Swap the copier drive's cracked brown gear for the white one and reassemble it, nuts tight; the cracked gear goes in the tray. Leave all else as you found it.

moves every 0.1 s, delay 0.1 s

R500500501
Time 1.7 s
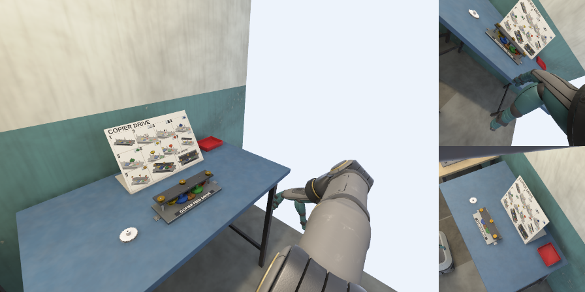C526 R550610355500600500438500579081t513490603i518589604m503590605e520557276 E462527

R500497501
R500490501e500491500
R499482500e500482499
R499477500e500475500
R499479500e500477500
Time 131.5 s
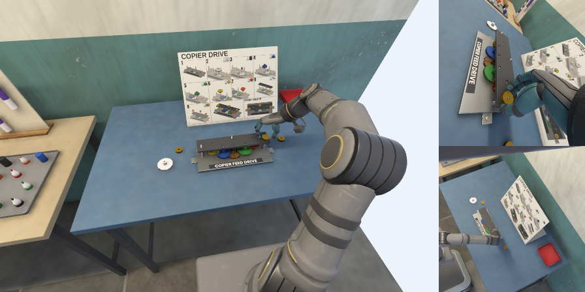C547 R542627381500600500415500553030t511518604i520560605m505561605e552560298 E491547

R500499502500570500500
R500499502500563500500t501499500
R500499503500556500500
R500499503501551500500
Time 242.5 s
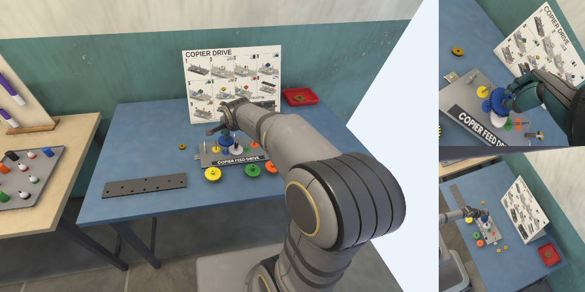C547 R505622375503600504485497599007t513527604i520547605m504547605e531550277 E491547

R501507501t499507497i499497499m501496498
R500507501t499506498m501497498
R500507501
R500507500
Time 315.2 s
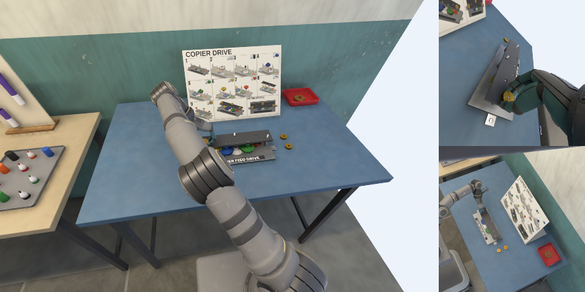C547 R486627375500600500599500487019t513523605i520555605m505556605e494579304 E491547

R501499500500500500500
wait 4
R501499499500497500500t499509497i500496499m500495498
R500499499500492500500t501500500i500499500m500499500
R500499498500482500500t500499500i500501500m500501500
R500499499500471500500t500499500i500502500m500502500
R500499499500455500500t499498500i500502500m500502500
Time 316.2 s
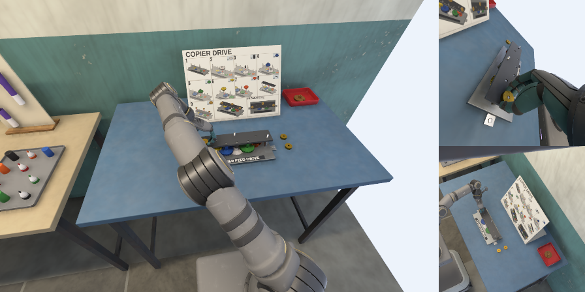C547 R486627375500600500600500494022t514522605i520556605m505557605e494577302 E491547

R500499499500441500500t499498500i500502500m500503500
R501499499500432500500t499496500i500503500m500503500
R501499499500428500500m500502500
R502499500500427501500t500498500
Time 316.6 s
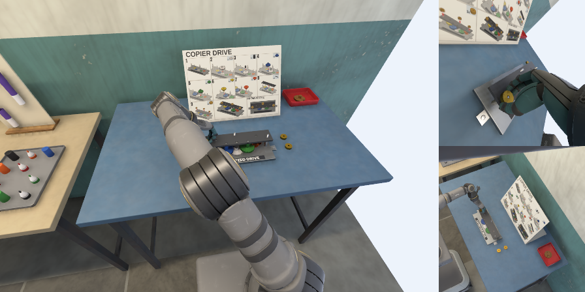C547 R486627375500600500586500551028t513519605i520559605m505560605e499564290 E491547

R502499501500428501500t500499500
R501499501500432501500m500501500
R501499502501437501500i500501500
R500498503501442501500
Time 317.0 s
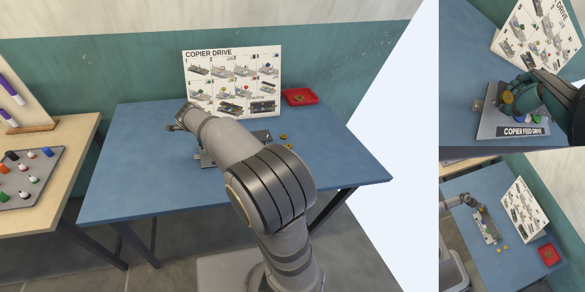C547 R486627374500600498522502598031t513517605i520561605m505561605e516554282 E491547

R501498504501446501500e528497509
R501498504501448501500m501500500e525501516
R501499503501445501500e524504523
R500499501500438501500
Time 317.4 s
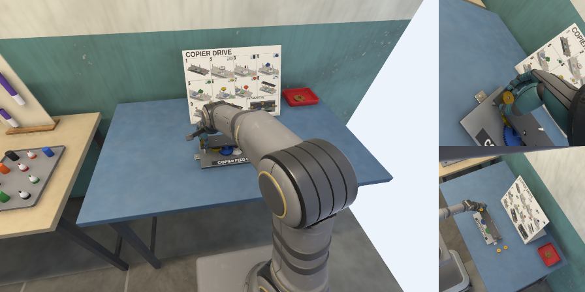C547 R486627375501600499466501594032t513517605i520561605m505561605e525552284 E491547

R500499500500432502500
R500499500499428503500
R501500500499427503500
R501500501499427502500
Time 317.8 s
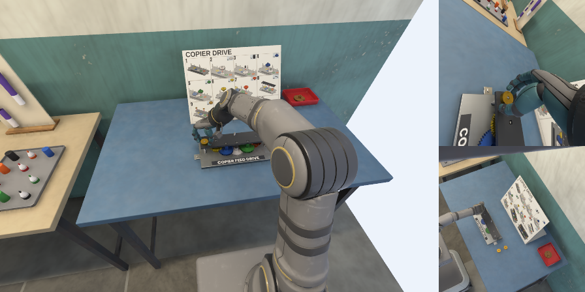C547 R486627375502600500409502541032t513517605i520561605m506561605e531556295 E491547

R501501501499427502500
R501501500499427501500
R501501500499439501500
R501501500500462500500
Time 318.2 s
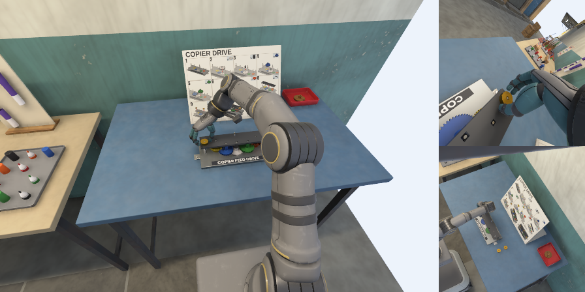C547 R486627375500600500409500459032t513517605i520561605m506561605e531569314 E491547

hold
R501500499500496500500
hold
hold
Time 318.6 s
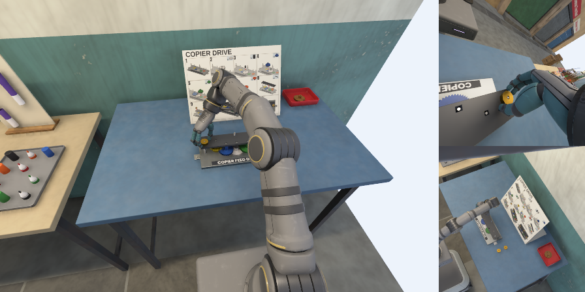C547 R486627375500600500427500432032t513517605i520561605m506561605e528578321 E491547

R500499500500501500500t500503500i500498500m500498500
R500499500500502500500t500506500i500496500m500496500
R500499500500506500500i500496500m500496500
R501499500500510500500t499503500i500496500m500496500
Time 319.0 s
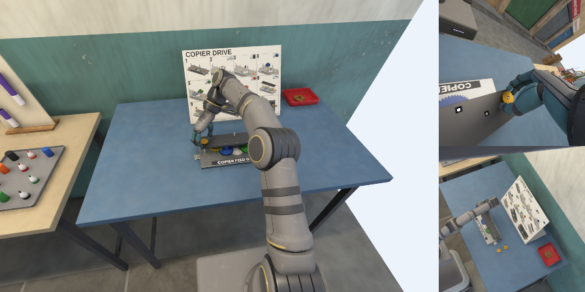C547 R486627375500600500426500433026t513520605i520559605m506559605e528578321 E491547

R501499500500517500500t500500499i500496500m500496500
R501499500500525500500i500496500m500496500
R501499500500541500500t501508498i499499499m499498499
R501499500500557500500t501516497i499496499m499495498
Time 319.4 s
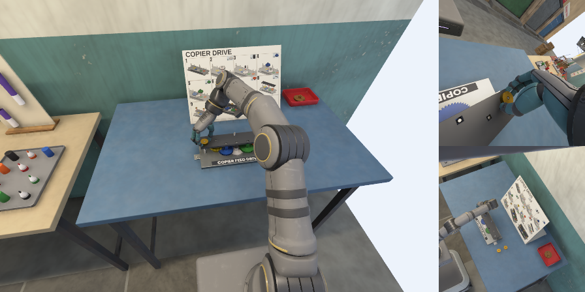C547 R486627375500600500414500449023t513520604i521555605m506556605e530574318 E491547

R501499499500568500500t502521494i498494498m499492496
R500499499500572500500t502516495m500494497
R499498499500573500500t504517495i499492498m500494498
R498498500500572500500t504517495m500493498
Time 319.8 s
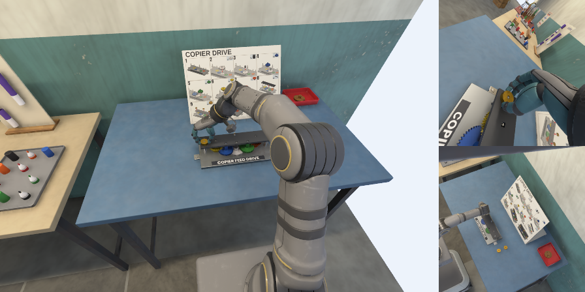C547 R486627375501600500402501521020t511523604i520556605m505555604e533560302 E491547

R498498500500567500500
R498498501500560500500m500493497e482489467
R498498501500555501500
R498499501501553500500e477497481
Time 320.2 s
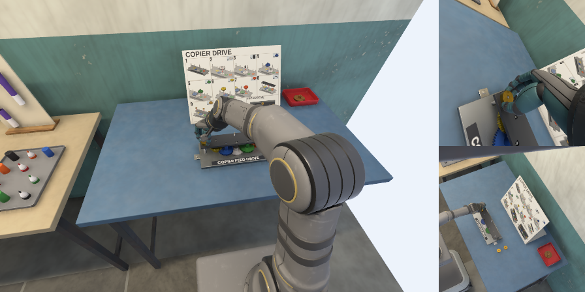C547 R486627375501600499443502582019t511524604i520556605m505555605e529553287 E491547

R498499500501552500500e474501486
R498499500501555499500t505517495
R499499500501561499500
R499499500501568499500
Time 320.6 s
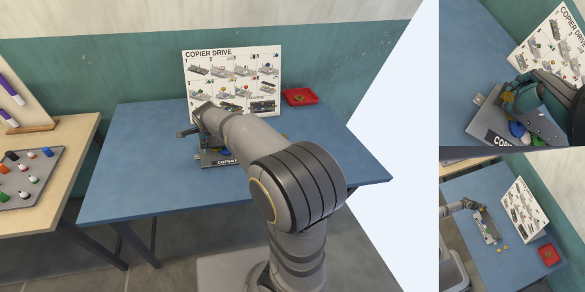C547 R486627375499600498500502600019t510524604i520556605m505556604e521552282 E491547

R499499500501572498500e446523514
R499499500501574498500t506517495i498491497
R499500500500574498500
R499500501500574498500
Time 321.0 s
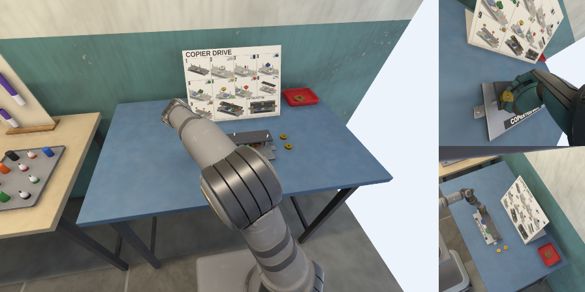C547 R486627375499600499572501569019t512524604i520556605m505555604e506558286 E491547

R500500501500574499500
R500500500499563499500
R500500500499540499500
R500500500499519499500
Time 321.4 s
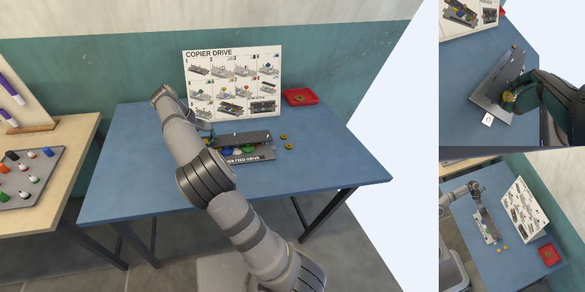C547 R486627375499600500600501497020t512524604i520556605m505555604e494574300 E491547

hold
hold
Rt503512497i499493499m500496499
Rt502509498i499495499m500497499
R501500500500497500500t501504499i500498499m500499499
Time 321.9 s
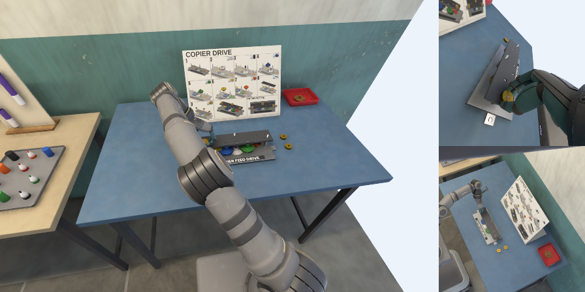C547 R486627375500600500599500488020t513524604i520557605m505555604e493579304 E491547

R501500500500493500500t500499500i500500499m500500499
R501499500500484500500t500499500i500501500m500501500
R501499501500473500500t500498500i500502500m500502500
R500499500500457500500t500498500i500502500m500503500
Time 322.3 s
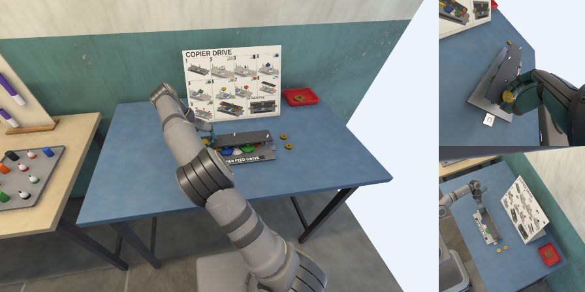C547 R486627374500600500600500498023t513521605i520558605m505556604e493577302 E491547

R500499500500443500500t500497500i500503500m500504500
R500499499500433500500i500502500
R501499499500428500500t500497500
R502499500500427500500m500501501
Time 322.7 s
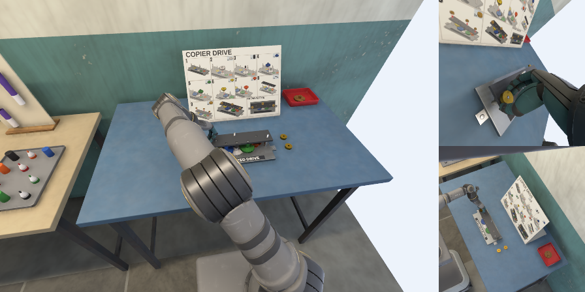C547 R486627375500600500582500557029t513519605i520561605m505560604e499565291 E491547

R501499500500427501500
R501499501500431501500
R500499502500437501500
R501498503501442501500i500501500
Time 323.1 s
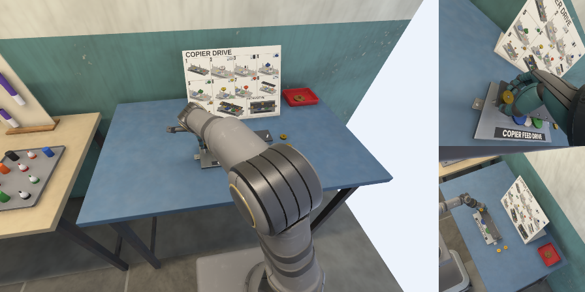C547 R486627374500600498514502599031t513517604i520561605m505561605e515554282 E491547

R501498503501446501500e529497509
R501498503501447501500
R501499502501445501500e524504522
R500499501500439501500
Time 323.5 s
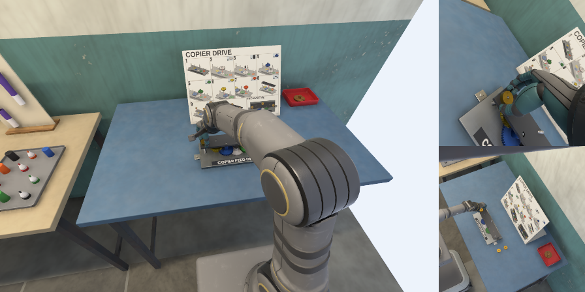C547 R486627375501600499454501589032t513517604i520562605m505561605e525552284 E491547

R500499501500433502500
R500499501499429502500
R500500501499427503500m500501500
R501500501499426502500
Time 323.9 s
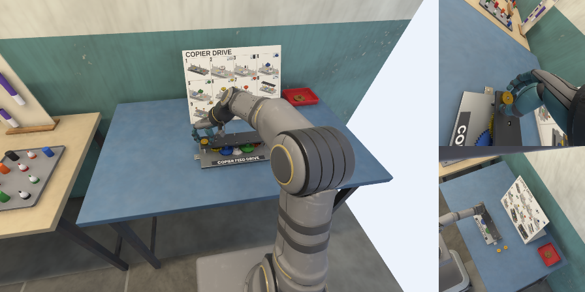C547 R486627375502600500406502534032t513517604i520562605m505561605e531555294 E491547

R501501500499426502500
R501501500499427501500
R501501500499438501500
R501501500499460500500
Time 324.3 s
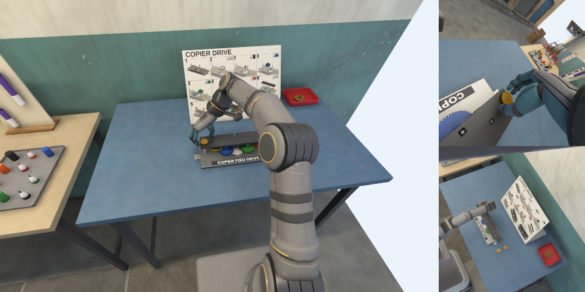C547 R486627375500600501412500452032t513517604i520562605m505562605e531569313 E491547

hold
hold
hold
R501500500500500500500
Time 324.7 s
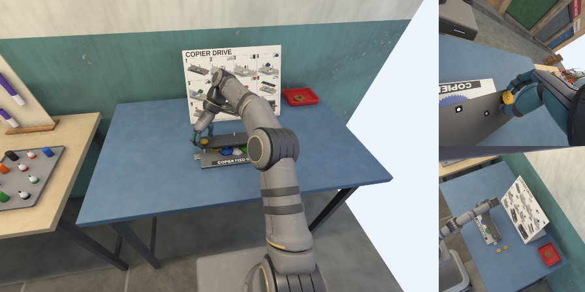C547 R486627375500600500427500432032t513517604i520562605m505562605e527578321 E491547

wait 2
R500499500500501500500t500502500i500499500m500498500
R500499500500502500500t500505500i500496500m500495500
R500499500500506500500t500505500
R501499500500510500500t500505500i500496500m500495500
R501499500500517500500t500499500i500496500m500495500
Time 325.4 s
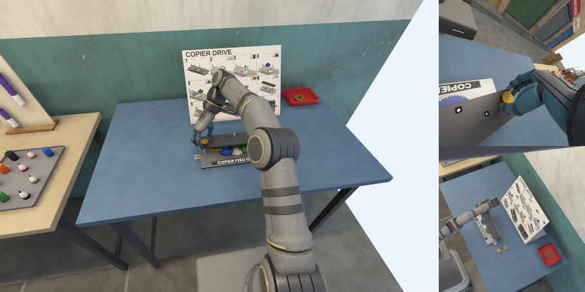C547 R486627375500600500426500433026t513520605i520559605m505558605e528578320 E491547

R501499500500526500500t500499500
R501499499500542500500i500496501m501500500
R502499499500557500500t501507499i500499500m500498499
R502499499500567500500t501512497i499498499m500497498
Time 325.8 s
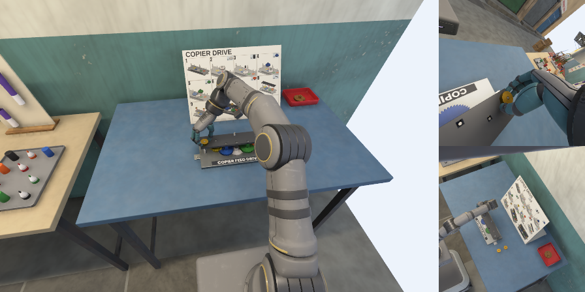C547 R486627375500600500411500455024t512519605i520555605m505555606e531571315 E491547

R501499500500572500500t502516496i499497498m499494497
R499499501500573500500t502516496i499495498m500492497
R499498501501572500500t502516495i499494498m500490496
R499498502501566500500t502518494i499493498
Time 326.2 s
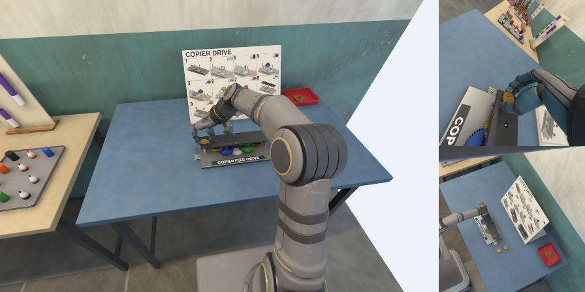C547 R486627374501600499405501531020t513523604i520555605m505556605e532557298 E491547

R499498502501560500500m499490496e483489466
R499498502501555500500
R500498501501553501500t501515496i499495499m499491497e477497481
R500499501501552501500t501517495i499494498m500490496
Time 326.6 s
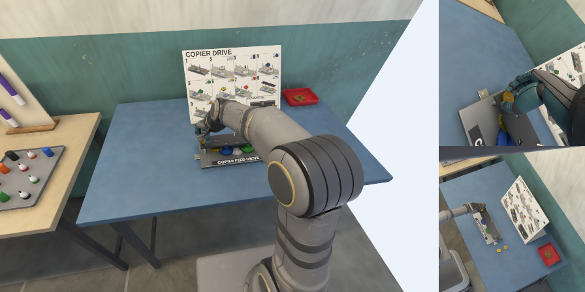C547 R486627375501600499449501586019t513523604i520555605m505556605e527552285 E491547

R500499501500555500500
R501499500500562499500
R501499500500569499500m499489496e455516507
R501500500501573498500
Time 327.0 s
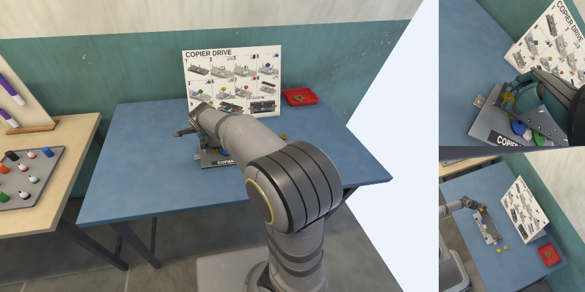C547 R485627375499600498508502600019t512524604i520555604m506556605e519553282 E491547

R501500499501574498500
R501500499500574498500t500511497i499496499m500491497
R501500499500574499500t500512497i499495499
R501500499500573500500t500514495i499494498m500490496
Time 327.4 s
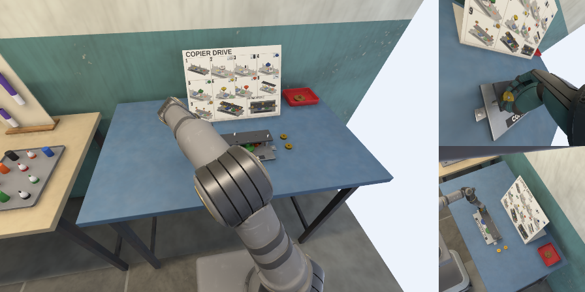C547 R486627375499600500579500561020t513524604i520555605m505556605e502562288 E491547

R501500499500562500500t500517495i499493498m499489496
R501500499499540500500
Rt500514496i499494499m499490496
Rt499512497i499496499m500491497
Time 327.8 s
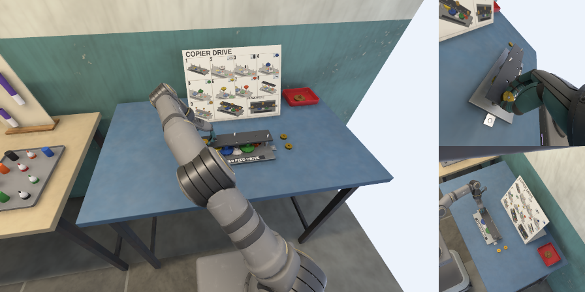C547 R486627375500600501600500493019t513524604i520555605m505556605e494578303 E491547

Rt499514496i499495499
Rt500516495i499494498m500490496
R501499500500500500500t500517495i499493498
hold
hold
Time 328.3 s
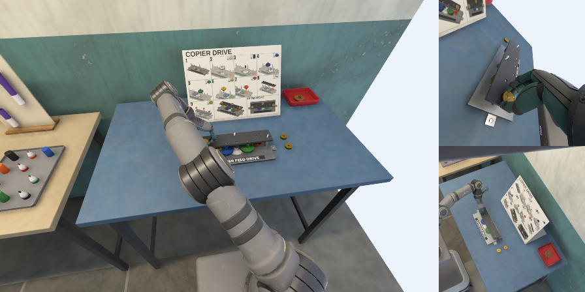C547 R486627375500600500599500487019t513523604i520555605m505556605e494579305 E491547

hold
R501499500500500500500
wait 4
R501500499500497500500t499509498i500497499m500495498
R501500498500492500500t501500500i500500501m500499500
R500499498500482500500t500499500i500501500m500501500
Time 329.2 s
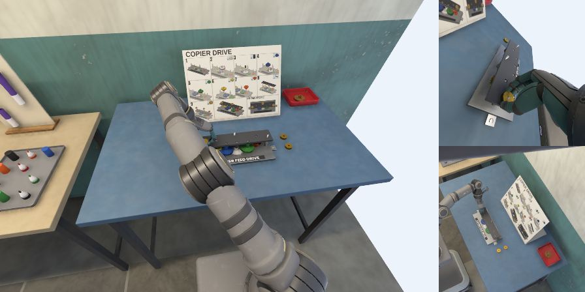C547 R486627375500600500599500487020t513523604i520555605m505556605e494579305 E491547

R500499498500471500500t500499500i500502500m500502500
R500499499500455500500t499498500i500502500m500503500
R500499499500441500500t499498500i500502500m500503500
R501499499500432500500t499496500i500504500m500504500
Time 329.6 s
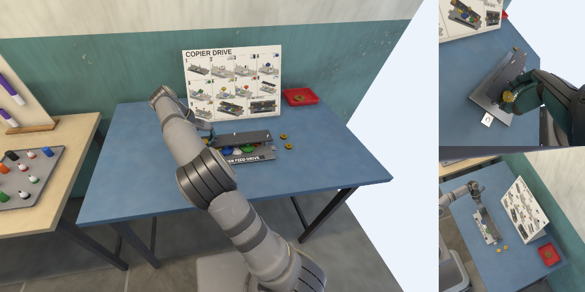C547 R486627375500600500599500515025t514521605i520557605m505558605e495572297 E491547

R501499499500428500500t499497500i500503500
R502499500500427501500
R502499501500427501500
R501499502500432501500
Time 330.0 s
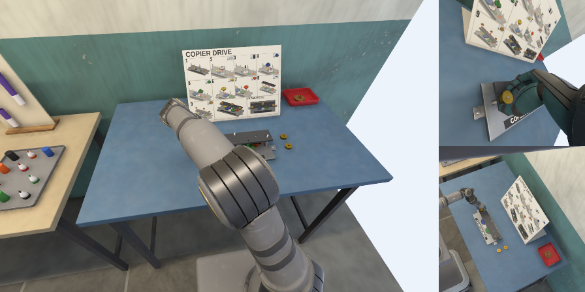C547 R486627375500600499558500581031t513517605i520561605m505562605e508557285 E491547

R501498502501437501500
R500498503501443501500
R501498503501446501500i500501500e528497509
R501498503501448500500
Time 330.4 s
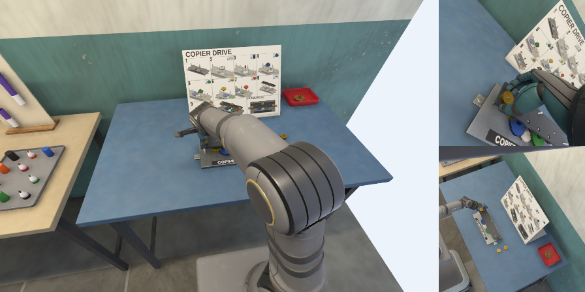C547 R486627374500600499487501599032t513517605i520561605m505562605e521552282 E491547

R501499502501444500500e524504523
R500499501500438501500
R500500501499432502500
R500499501499429503500
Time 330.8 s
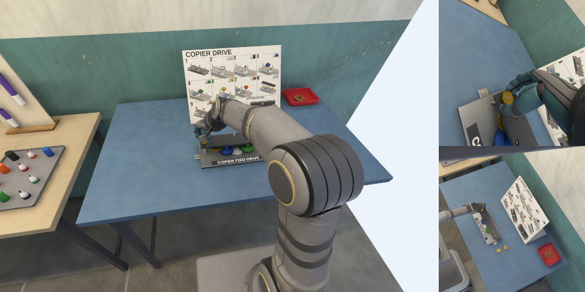C547 R486627375503600500432502573032t513517605i520562605m505562605e529553288 E491547

R501499501499427503500
R502500500499426502500
R502501500499426502500
R501501500499427501500
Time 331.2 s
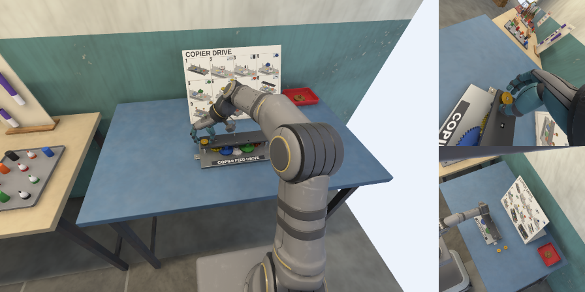C547 R486626375501600500400501500032t513517605i520562605m505562605e533561304 E491547

R501501500499440501500
R500501500500462500500
hold
R501500499
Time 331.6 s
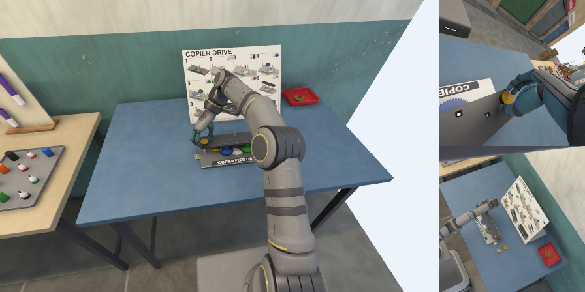C547 R486627374500600500424500435032t513517605i520562605m505562605e529577320 E491547

hold
hold
R501499500500501500500t500504500i500497500m500497500
R500499500499503500500t500506500i500495500m500495500
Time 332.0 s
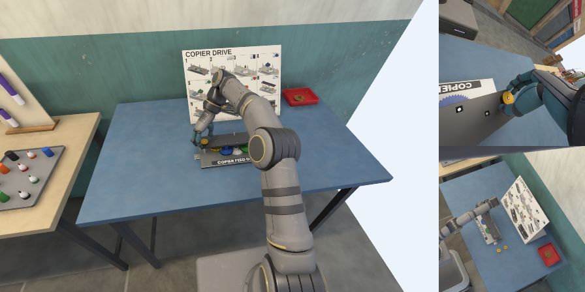C547 R486627374500600500427500432032t513517605i520562605m505562605e528578321 E491547

R500499500499506500500m500495500
R501499500500510500500t500501500i500495500m500495500
R501499500500517500500t500502499i500499500m500499499
R501500500500525500500t500507498i499498499m500498499
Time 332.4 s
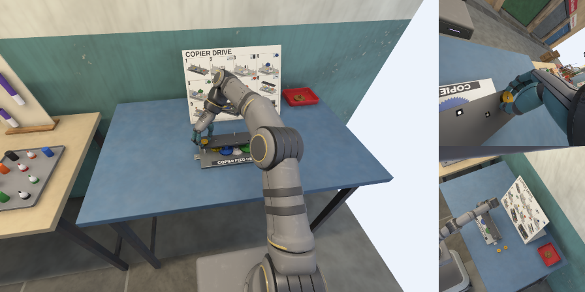C547 R486627374500600500422500437023t513520605i520556605m505556606e529577320 E491547

R501499500500541500500t501512497i499497499m500496498
R501499500500556500500t501514497i499495499m500494498
R500498499500568500500i499495499
R500498500500572500500t501514497i499494499m500493498
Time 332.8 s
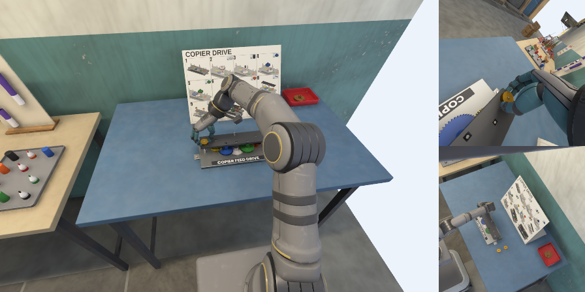C547 R486627374500600500402500480021t513523604i520555605m505556605e533567312 E491547

R499498500500573500500t502515495i499493498m499492497
R499498501500572500500t502517495i499493498m499491497
R499499502500567500500t502518494i499492498
R499498502501560500500e481489466
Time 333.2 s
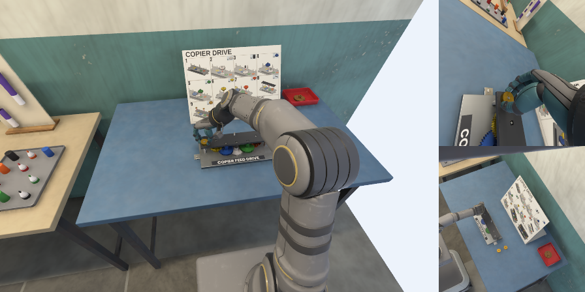C547 R486627374501600499419501558020t512523604i520555605m505556605e531555294 E491547

R499498502501555500500i499493498
R500498502501553500500e477497481
R500499501500553500500
R501499501500555500500e469504492
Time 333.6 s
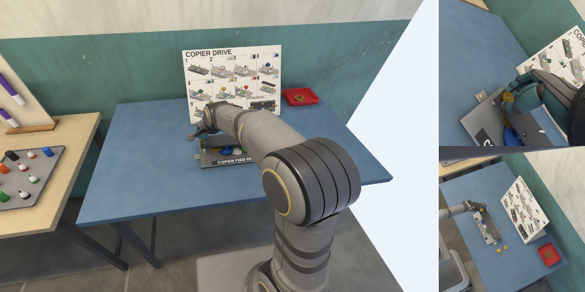C547 R486627375500600499469501595019t512523604i520554605m505556605e525552284 E491547

R501499500501562499500
R501499500501568499500
R501500500501573498500
R501500500501574498500m500490496
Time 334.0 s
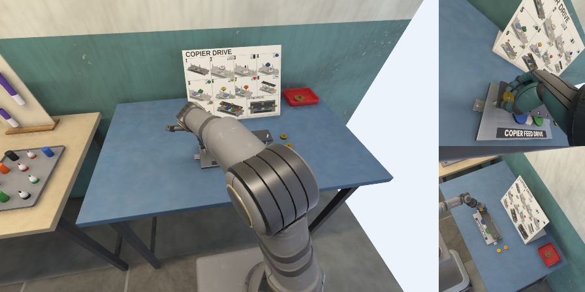C547 R486627375499600499537501593019t513524604i520555605m505557605e515554282 E491547

R501500500500574498500
R501500500500574499500
R502500500500574500500
R502500499499563500500
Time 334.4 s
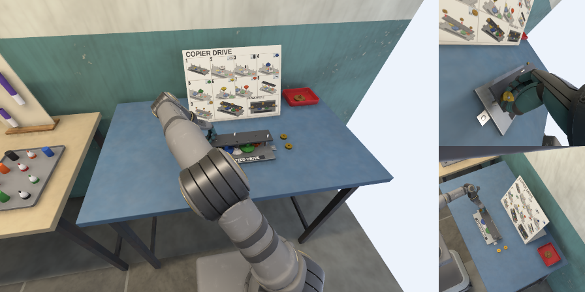C547 R486627375500600500594500533019t513524604i520555605m505556605e498566291 E491547

R502500498499540500500
hold
hold
hold
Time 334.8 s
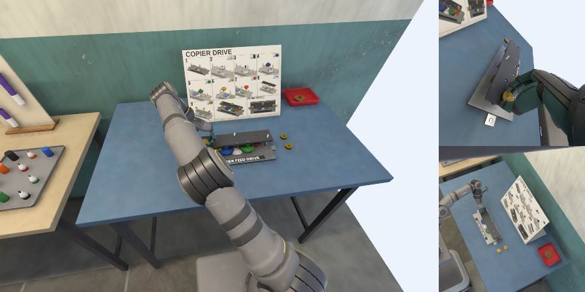C547 R486627375500600500599500488019t514524604i520555605m505556605e493579304 E491547

hold
R501499500500500500500
hold
hold
Rt499517495
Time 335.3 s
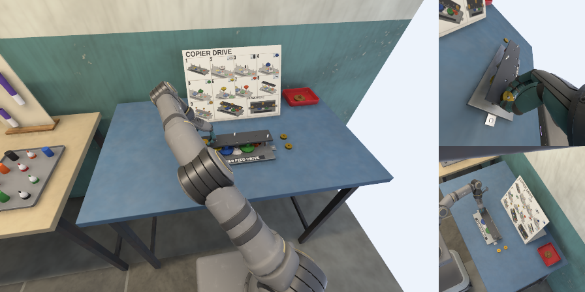C547 R486627375500600500599500487019t514524604i520555605m505556605e493579304 E491547

R501499500500500500500
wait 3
R501499499500497500500t499513496i499494498m500493498
R501500498499492500500t500504499i500498499m500498499
R501499498499482500500t500499500i500501500m500501500
R501499499499471501500t500499500i500501500
